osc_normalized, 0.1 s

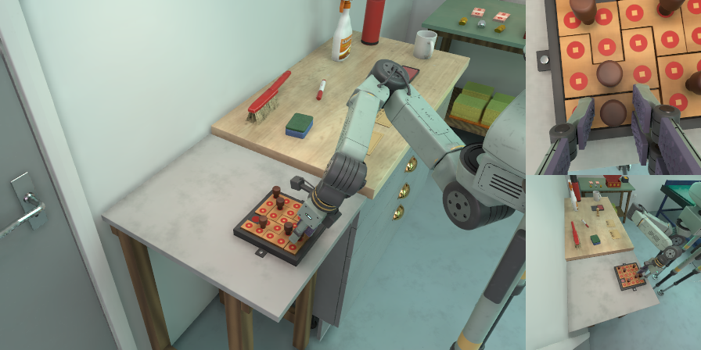R 511 245 34, 37 4 -93, 8 -100 -1, 34. Base. Camera 40 833 830, 55 -54 -64, -70 -71 0

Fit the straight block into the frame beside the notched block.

[-0.005, -0.004, 0.050, 0.000, 0.000, 0.000, 0.43, 0.000, 0.000, 0.000]
